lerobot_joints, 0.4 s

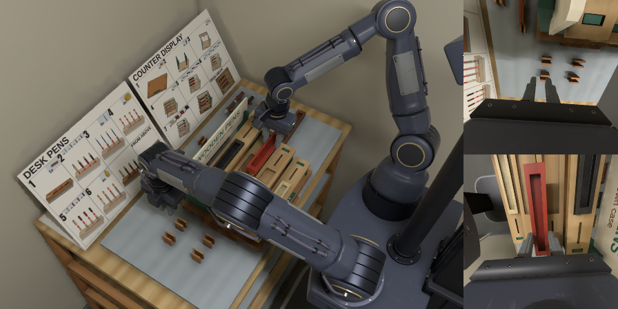R joints 1 32 30 104 -37 62 -41, 425 -84 1009, 0 3 -100, 100 0 0, 30. L joints 7 43 9 76 -29 64 -77, 564 247 962, 0 -1 -100, -100 0 0, 18. Torso joints 554. Base. Camera 67 712 2058, 32 -52 -79, -84 -54 1
{"right_j1.pos": 0.6, "right_j2.pos": 32.1, "right_j3.pos": 30.2, "right_j4.pos": 104.3, "right_j5.pos": -36.8, "right_j6.pos": 61.9, "right_j7.pos": -41.1, "right_grip.pos": 27, "left_j1.pos": 6.9, "left_j2.pos": 43.5, "left_j3.pos": 8.5, "left_j4.pos": 76.3, "left_j5.pos": -28.8, "left_j6.pos": 63.6, "left_j7.pos": -77.2, "left_grip.pos": 17, "t1.pos": 554.1, "forward.pos": 0.0, "left.pos": 0.0, "turn_left.pos": 0.0}

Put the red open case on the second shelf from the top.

{"right_j1.pos": -9.6, "right_j2.pos": 43.0, "right_j3.pos": 29.2, "right_j4.pos": 92.0, "right_j5.pos": -38.0, "right_j6.pos": 65.3, "right_j7.pos": -35.0, "right_grip.pos": 0, "left_j1.pos": 7.3, "left_j2.pos": 46.0, "left_j3.pos": 8.1, "left_j4.pos": 75.0, "left_j5.pos": -29.4, "left_j6.pos": 61.9, "left_j7.pos": -77.3, "left_grip.pos": 17, "t1.pos": 554.1, "forward.pos": 0.0, "left.pos": 0.0, "turn_left.pos": 0.0}
